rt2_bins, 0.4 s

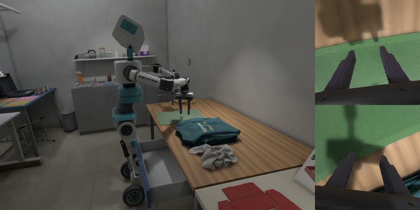R 448 -271 883, 0 0 -100, 78 -63 0, 54. L 464 -8 883, 0 0 -100, 100 -6 0, 53. Base. Camera -79 -1556 1381, 22 93 -29, 97 -24 -5

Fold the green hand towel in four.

0 127 128 116 128 128 183 148 128 128 116 128 128 128 150 128 128 128
